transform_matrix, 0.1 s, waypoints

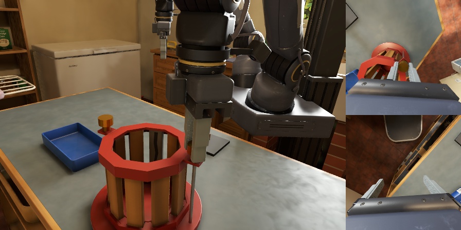R 444 -37 1022, 0 0 -100, 0 100 0, 110. L 366 631 988, 1 1 -100, -24 97 0, 26. Base. Camera 402 954 1180, 0 -92 -40, -100 -1 3
right matrix: -1.000 0.000 -0.002 0.444 0.000 1.000 -0.002 -0.037 0.002 -0.002 -1.000 1.022; gripper: 0.110
left matrix: -0.971 -0.241 0.006 0.366 -0.241 0.971 0.006 0.631 -0.007 0.004 -1.000 0.988; gripper: 0.026
base: 0.000 0.000 0.000

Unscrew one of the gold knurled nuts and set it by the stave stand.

right matrix: -1.000 0.000 -0.001 0.444 0.000 1.000 -0.001 -0.038 0.001 -0.001 -1.000 1.022
left matrix: -0.577 -0.817 0.009 0.364 -0.817 0.577 -0.002 0.630 -0.003 -0.008 -1.000 0.987; gripper: 0.016
